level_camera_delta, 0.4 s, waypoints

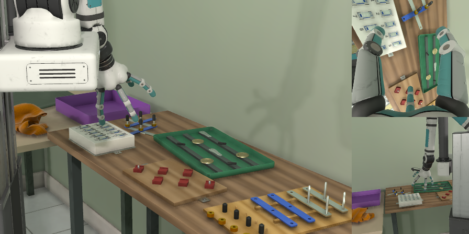R -152 470 1707, 31 86 40, 84 -5 -54, 158, tips 0 -90 147, 86 -28 147, 53 73 146, -53 73 147, -86 -28 147. Camera 634, 0 29 96, 100 -1 0

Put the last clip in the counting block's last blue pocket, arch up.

R525481490515505514500t500500500i500500500m500499500r500500499l500500500
